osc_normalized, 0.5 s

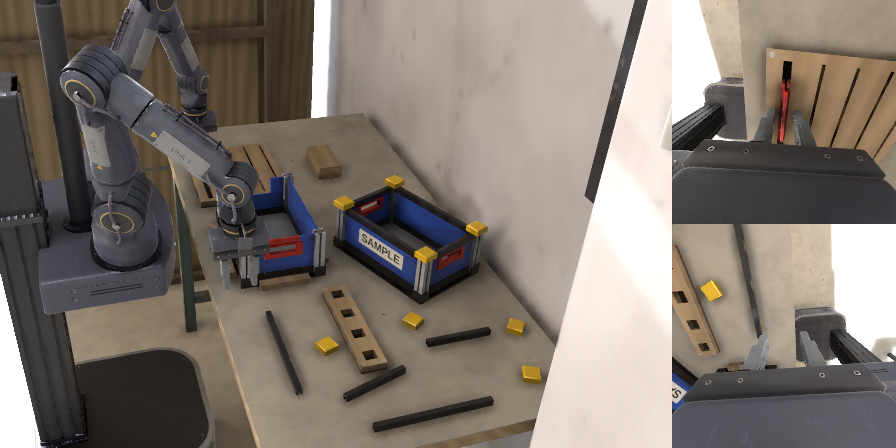R 260 -422 147, 0 0 -100, -100 0 0, 45. L 308 350 35, 0 0 -100, 100 -1 0, 26. Base. Camera 6 -1636 1086, 29 79 -54, 95 -32 4

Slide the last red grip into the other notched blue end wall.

[0.000, 0.000, 0.000, 0.000, 0.000, 0.000, 0.19, -0.001, -0.001, -0.004, 0.000, 0.001, -0.005, 1.00, 0.000, 0.000, 0.000]
